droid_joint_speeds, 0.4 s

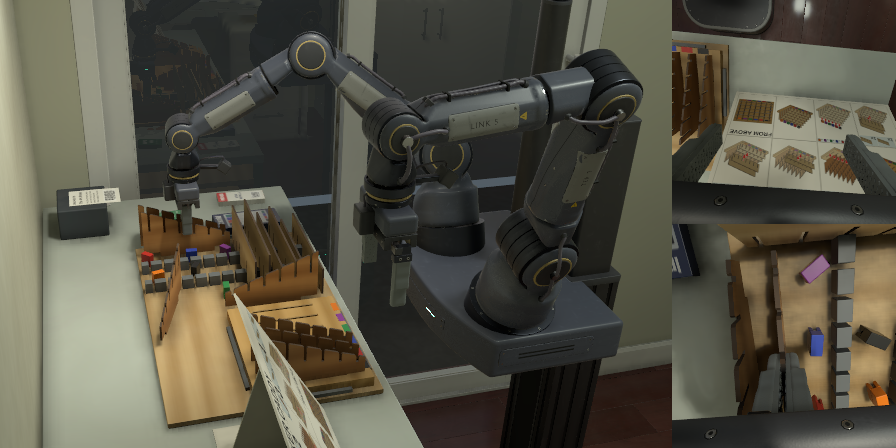R joints 15 50 -2 66 -21 59 -6, 579 -369 77, 0 0 -100, 0 100 0, 3. L joints 3 3 0 91 -20 85 -2, 388 331 346, 0 0 -100, 0 100 0, 110. Torso joints 588. Base. Camera 780 1313 987, -27 -84 -47, -96 29 4

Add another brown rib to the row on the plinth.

[-0.10, -0.24, 0.02, -0.09, 0.03, 0.34, -0.02, 1.00, 0.00, 0.00, 0.00, 0.00, 0.00, 0.00, 0.00, 0.00, 0.000, 0.000, 0.000, 0.000]
